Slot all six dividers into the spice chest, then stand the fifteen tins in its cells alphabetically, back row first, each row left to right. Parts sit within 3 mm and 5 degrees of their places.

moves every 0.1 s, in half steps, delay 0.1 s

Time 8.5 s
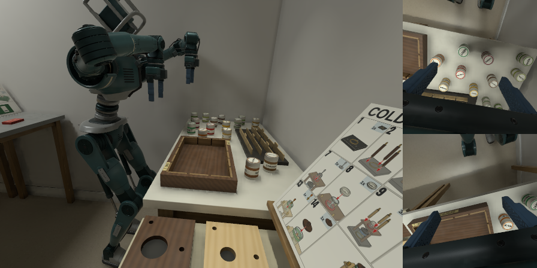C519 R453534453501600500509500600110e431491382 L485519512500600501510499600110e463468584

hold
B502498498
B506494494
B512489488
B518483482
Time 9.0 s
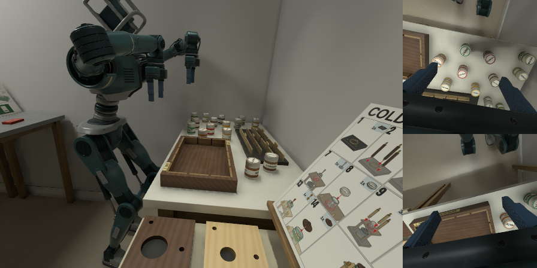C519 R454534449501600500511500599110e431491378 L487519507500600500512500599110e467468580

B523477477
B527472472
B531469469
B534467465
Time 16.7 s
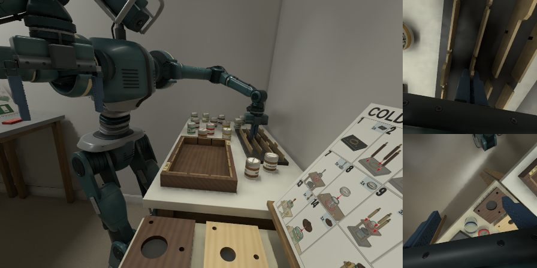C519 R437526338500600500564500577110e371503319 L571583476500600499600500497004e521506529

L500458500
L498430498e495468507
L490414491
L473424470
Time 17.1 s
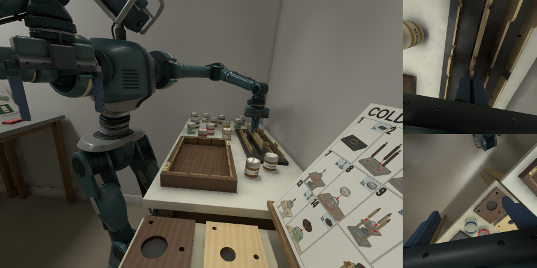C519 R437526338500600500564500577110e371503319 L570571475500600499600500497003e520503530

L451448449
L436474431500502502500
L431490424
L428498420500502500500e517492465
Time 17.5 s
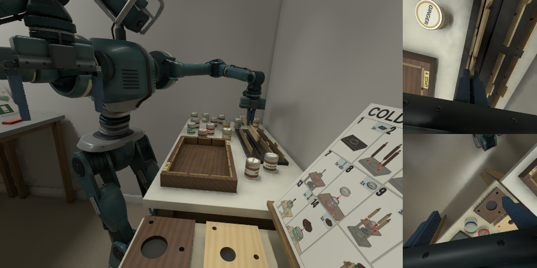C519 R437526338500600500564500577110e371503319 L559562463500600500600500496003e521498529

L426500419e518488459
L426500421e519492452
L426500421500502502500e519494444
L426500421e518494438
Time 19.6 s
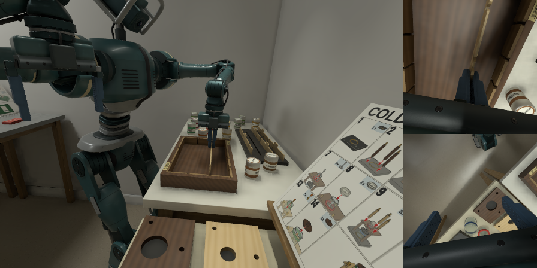C519 R437527338500600500564500577110e371503319 L513572415500600499600500493003e529501487

L500520500e501510496
Re496494501 L500526500
L500530500
L500530500
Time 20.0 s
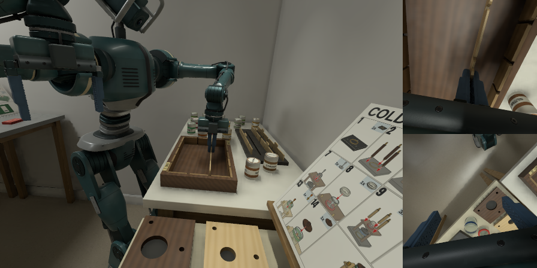C519 R437527338500600500564500577110e370502319 L513578415500600499600500493003e529502487

L500520500
L498516500
L500508500
hold
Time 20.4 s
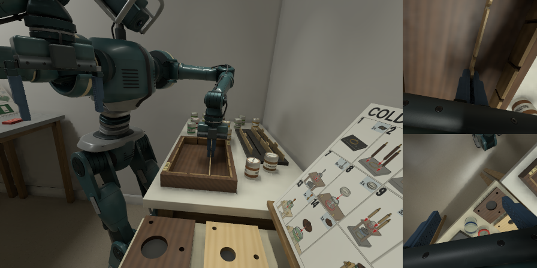C519 R437526338500600500564500577110e371503319 L513581415500600499600500493003e529506486

hold
L500500500
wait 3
L500500500500500500517
hold
hold
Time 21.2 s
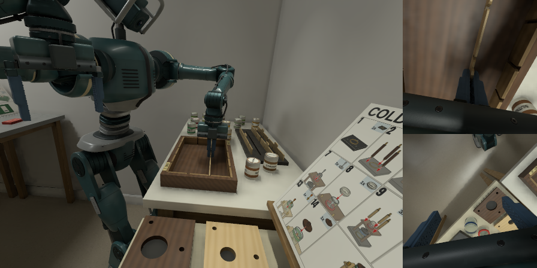C519 R437526338500600500564500577110e371503319 L513581415500600499600500493007e529506486

hold
L500494500
L500478500
L505456503500500500503
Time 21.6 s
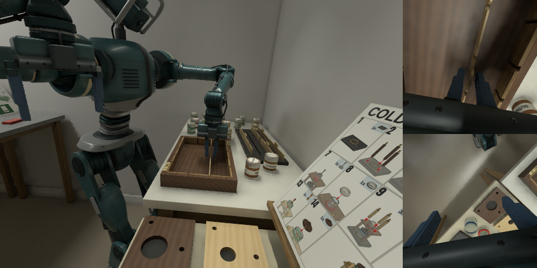C519 R437526338500600500564500577110e371503319 L513581415500600499600500493020e529505486

L510432513
L523424531
L542446556
L557472578500498500500e494482586
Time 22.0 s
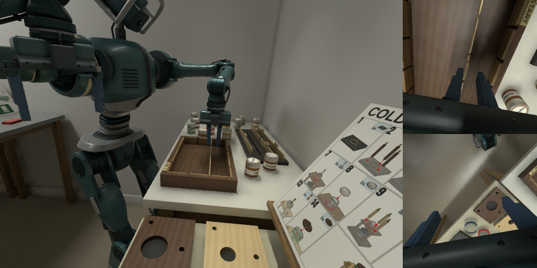C519 R437527338500600500564500577110e371503319 L516568418500600499600500493023e529499492

L567490586e488490591
L567496586e485502583
L567500586502498502500e482506578
L567502588e478502575
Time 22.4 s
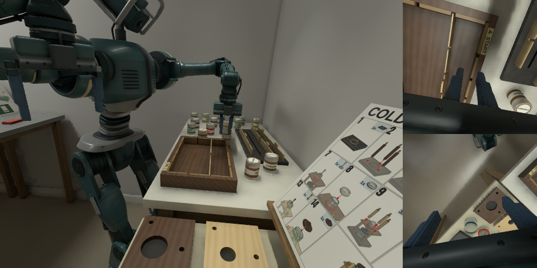C519 R437526338500600500564500577110e371503319 L530564436500600499600500494023e527497511

L567502588
L566500584500498498500
L566500584
L567504586
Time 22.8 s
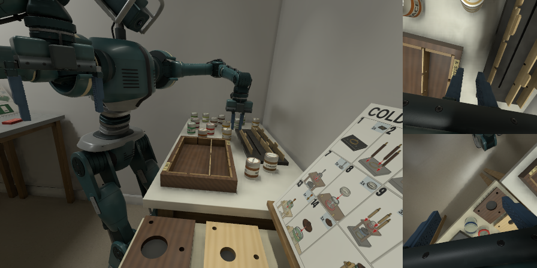C519 R437527338500600500564500577110e371502319 L547564458500600499600500496023e520499530

L564514585502498500500e478504538
L554526572
L533532543
L515530520
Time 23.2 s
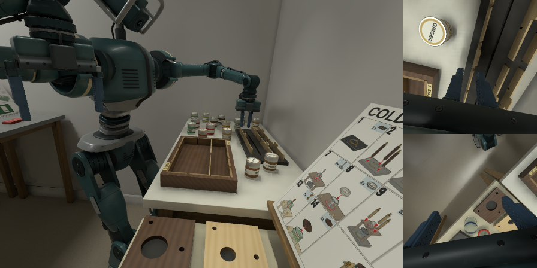C519 R437526338500600500564500577110e371503319 L559567473499600500600501497023e517500535

L507516507
hold
hold
hold
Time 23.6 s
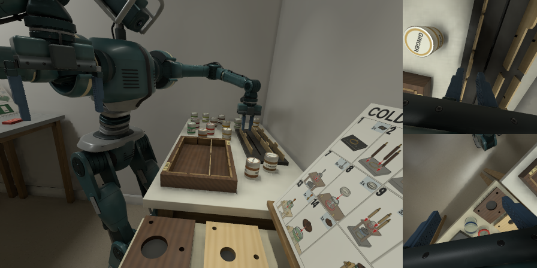C519 R437526338500600500564500577110e371503319 L561571476500600500600500497023e517502536

hold
L500512500
L500528500
L500540500
L500544500500500500492
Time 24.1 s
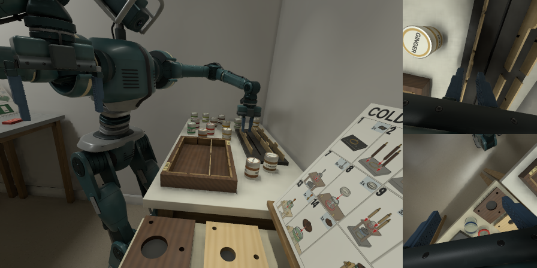C519 R437526338500600500564500577110e371503319 L561574476500600500600500497023e517503536

L500538500
L500526500
L500514500
hold
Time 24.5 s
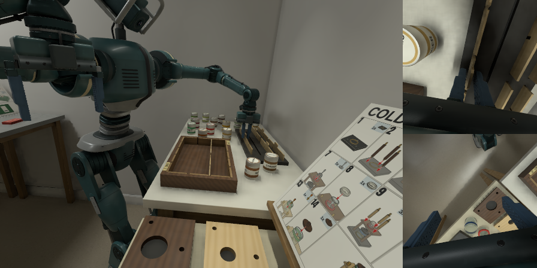C519 R437526338500600500564500577110e371503319 L561582476500600500600500497015e518506534

hold
L500498502500500500485
hold
L500500500
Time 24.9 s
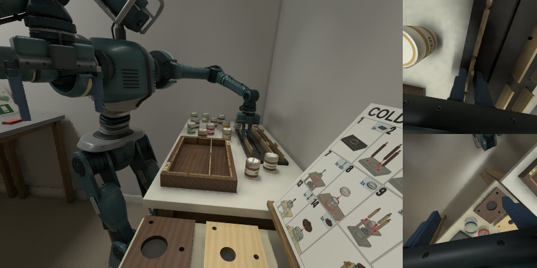C519 R437526338500600500564500577110e371503319 L561583476500600500600500497011e518506534

hold
hold
hold
L500484500
L500464500
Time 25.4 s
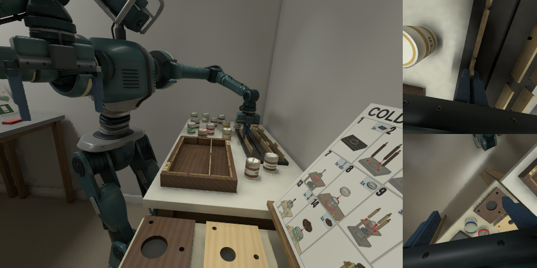C519 R437526338500600500564500577110e371503319 L561582476500600500600500497004e518506534

L500436498e493472507
L495418495
L476426478
L457444458
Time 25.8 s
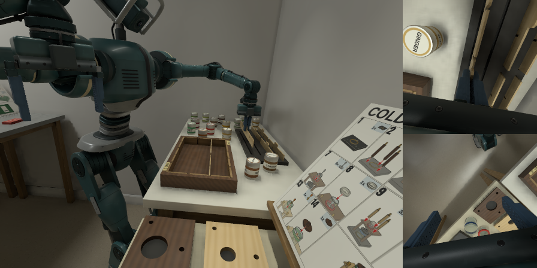C519 R437527338500600500564500577110e371503319 L560570476500600500600500497003e517501536

L440468443500502500500
L431486434
L428496431e519490467
L426500429e522486458
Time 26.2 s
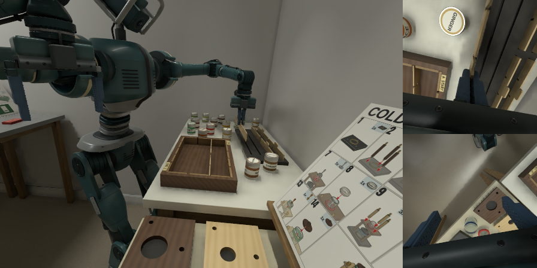C519 R437526338500600500564500577110e371503319 L546561462500600500600500496003e519498531

L426500429
L426500429
L426500431500502502500
L426500431
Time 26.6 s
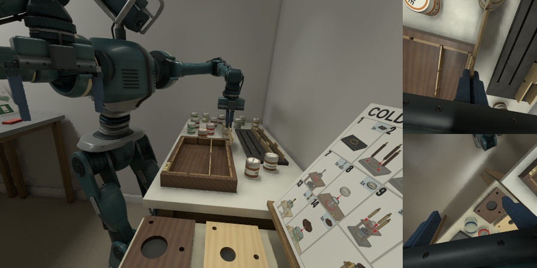C519 R437527338500600500564500577110e371503319 L532561449500600500600500496003e523496523

L428500431
L428500431498502500500e516490422
L426500429
L426502431
